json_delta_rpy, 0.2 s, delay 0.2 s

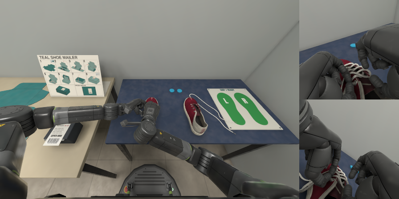R 442 -7 104, 47 -13 -87, 86 -15 48, 5, tips 17 33 106, 18 61 107, 6 43 74, -10 41 66, -21 39 60. L 463 24 79, -1 -62 -78, -91 33 -25, 0, tips 18 -38 107, 20 -51 108, 7 -44 68, -10 -42 60, -22 -41 55. Base. Head 0 46. Camera 99 2 603, 66 0 -75, 0 -100 0

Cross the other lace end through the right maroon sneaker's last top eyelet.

{"right": {"position": {"x": -0.5, "y": 0.0, "z": -9.1}}}
